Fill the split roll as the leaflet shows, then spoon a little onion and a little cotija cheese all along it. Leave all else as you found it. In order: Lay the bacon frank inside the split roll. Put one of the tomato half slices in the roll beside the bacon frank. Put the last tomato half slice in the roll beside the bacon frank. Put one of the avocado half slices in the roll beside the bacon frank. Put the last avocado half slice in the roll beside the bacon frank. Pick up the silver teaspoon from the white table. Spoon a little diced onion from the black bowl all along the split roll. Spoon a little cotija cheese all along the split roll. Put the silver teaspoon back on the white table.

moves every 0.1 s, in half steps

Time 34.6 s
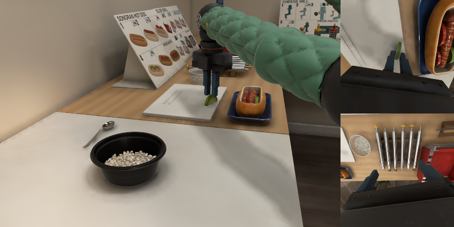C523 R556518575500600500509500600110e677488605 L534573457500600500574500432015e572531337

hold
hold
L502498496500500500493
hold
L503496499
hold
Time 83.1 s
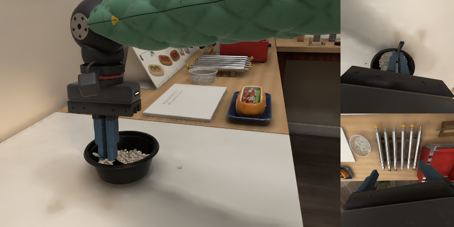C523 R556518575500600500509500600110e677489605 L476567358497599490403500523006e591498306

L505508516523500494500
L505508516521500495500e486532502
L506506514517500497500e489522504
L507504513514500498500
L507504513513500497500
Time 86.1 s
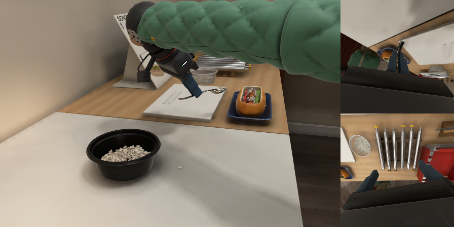C523 R556518575500600500509500600110e677489605 L522560424552582524458500591006e581515316

L569492586501534503500
L569494586499534502500
L567496585499534502500
L555496568499526502500e482500567
L543498548499518506500e490490551
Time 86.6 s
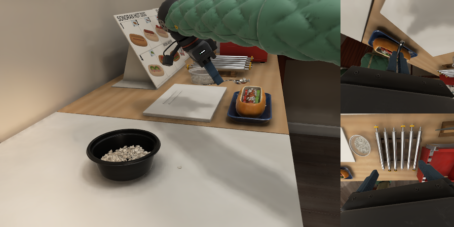C523 R556518575500600500509500600110e677488605 L539559446555583508485500599006e576513332

L526502524498510513500e496490530
L513504506498504517500
hold
L501498498500500504500
L501498498
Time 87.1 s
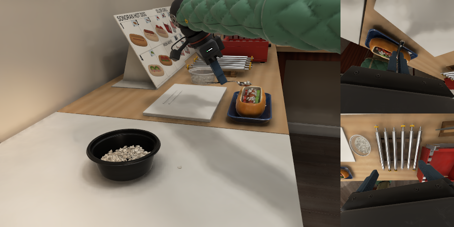C523 R556518575500600500509500600110e677488605 L541560448547588505489500599006e577510334

hold
hold
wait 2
L504496497
hold
hold
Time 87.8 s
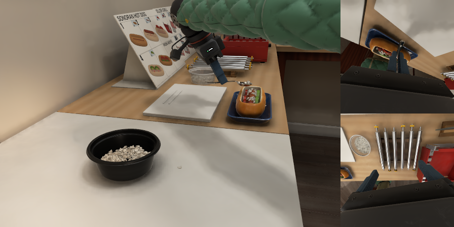C523 R556518575500600500509500600110e677488605 L541560448547588505489500599006e577510333

hold
L502492496498500513500
L503484495497500528500
L506478496496500538500
L509476496496500543500e521444493
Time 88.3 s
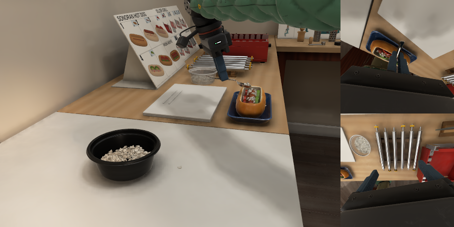C523 R556518575500600500509500600110e677488605 L542557447527596503488500599006e580503331

L512474495495500547500
L514474494494500548500
L518476491495500547500
L522474491495500547500
L525476490495500545500e532440498
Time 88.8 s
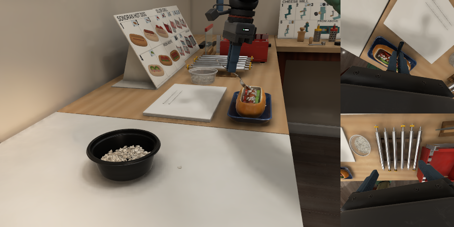C523 R556518575500600500509500600110e677488605 L546551446482598498489500599006e589485326

L528478489495500547500
L530478490495500547500
L530482490495500547500
L530484490495500547500
L531488491495500547500e525452530
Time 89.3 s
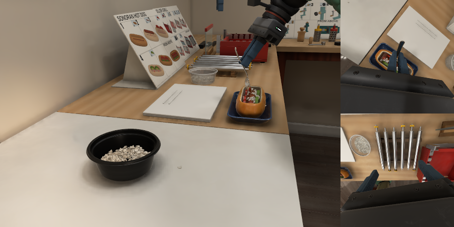C523 R556518575500600500509500600110e677488605 L554547443442581494489500599006e599468325

L532490494495500547500e522452540
L535492497494500544500e516460548
L530496497495500538500e509472549
L522498500497498528500
L512498499498498513500
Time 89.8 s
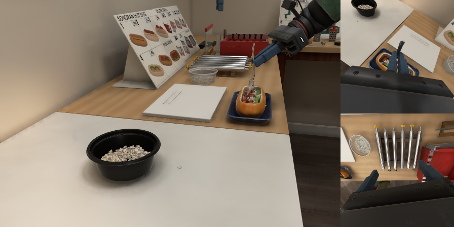C523 R556518575500600500509500600110e677488605 L561546443418556490488500599006e605457335

L504496497499500502500
L496492496502500487500
L487488496505500473500
L477484493506500456500
L470484498508500444500e476546459
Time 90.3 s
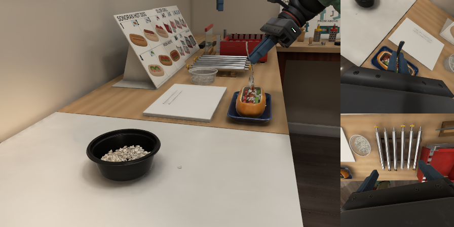C523 R556518575500600500509500600110e677488605 L556544442435575492488500599006e604461329

L460488518511494443500e463552493
L452494543511488447500e446558531
L448500572512482459500e440554571
L447506592513476471500e443546599
L451508598513474478500e448544608
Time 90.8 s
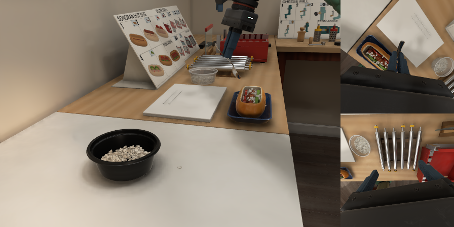C523 R556518575500600500509500600110e677488605 L544544457469595494474497597006e592473339

L451508598513472479500e452550610
L451510594512472481500e457554613
L450512596513474479500e462560615
L451512598513474479500e467564620
L454512596512472481500e473566621
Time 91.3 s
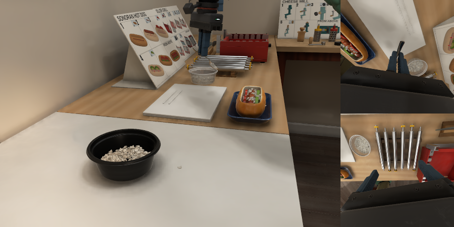C523 R556518575500600500509500600110e677488605 L530548485491600500449496586006e583486367

L456512597511472479500e480572624
L457512595513474479500e487572628
L463512582511478483500
L473512563508482488500
L485516535504488493500
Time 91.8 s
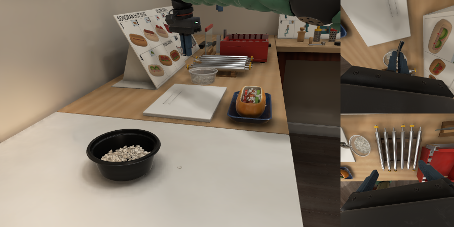C523 R556518575500600500509500600110e677488605 L518553510510599509430500572006e580501395

L496516509
L501510498
hold
hold
hold
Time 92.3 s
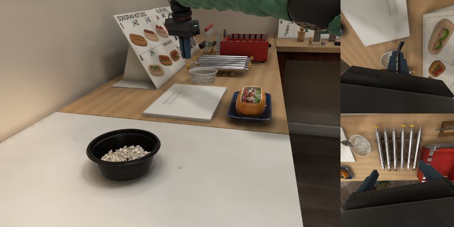C523 R556518575500600500509500600110e677488605 L518555511510599509430501571006e580504397

hold
L508502502492500512500
L513510506480500521500
L519512512474500525500e529478562
L521516513473500527500
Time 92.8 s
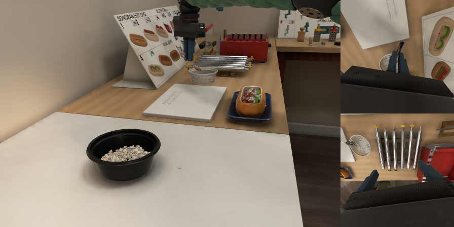C523 R556518575500600500509500600110e677488605 L520558513495600495430500571006e583499402

L515520510481500520500
L513528509493500510500
L509530504502500501500
L511528505508500493500
L514522507513500487500
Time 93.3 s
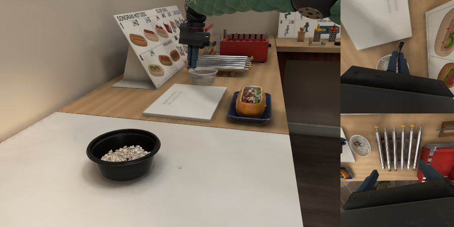C523 R556518575500600500509500600110e677487605 L523566515492599493430500571006e584499406

L517516511517500484500
L516512513518500482500
L516508513517500484500
L520508514514500485500e491540509
L519504512514500485500e493534510
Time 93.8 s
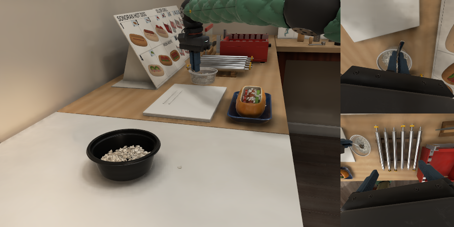C523 R556518575500600500509500600110e677488605 L527570520507599507430500571006e580507401

L513502506519500480500
L504498500526500475500
L501494498530500472500
L500492496530500471500
L500492496531500469500
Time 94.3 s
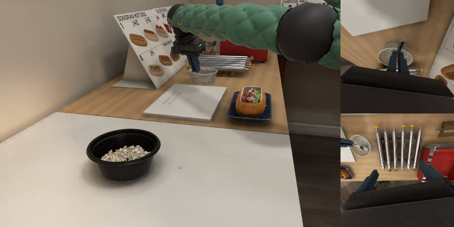C523 R556518575500600500509500600110e677488605 L528569520531590531430500571006e575520393

L502490496530500471500
L501480494522500479500
L499470488513502487500
L501472467505506494500e499506497
L505480442501510498500e496498478
